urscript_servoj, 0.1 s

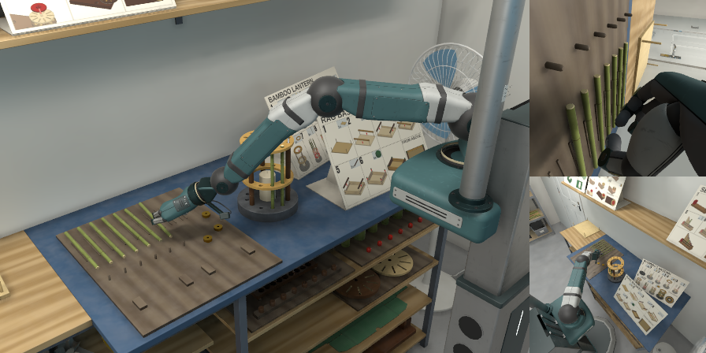R joints -43 77 62 -19 -64, 652 521 916, 78 -1 -63, 2 100 0, 5, tips 18 32 106, 18 61 107, 7 43 74. Torso joints 778. Base. Camera -541 1129 1764, 68 -56 -48, -64 -77 -2
servoj([-0.7521, 1.3413, 1.0831, -0.3298, -1.1219])
rq_move(243)
set_thumb([0.018, 0.032, 0.106])
set_index([0.018, 0.061, 0.107])
set_middle([0.007, 0.043, 0.074])
set_torso([0.778])
set_base([0.000, 0.000, 0.0000])

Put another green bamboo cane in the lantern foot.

servoj([-0.7535, 1.3504, 1.0756, -0.3322, -1.1199])
rq_move(241)
set_thumb([0.018, 0.032, 0.107])
set_index([0.018, 0.062, 0.108])
set_middle([0.007, 0.044, 0.073])
set_base([0.000, 0.000, 0.0002])
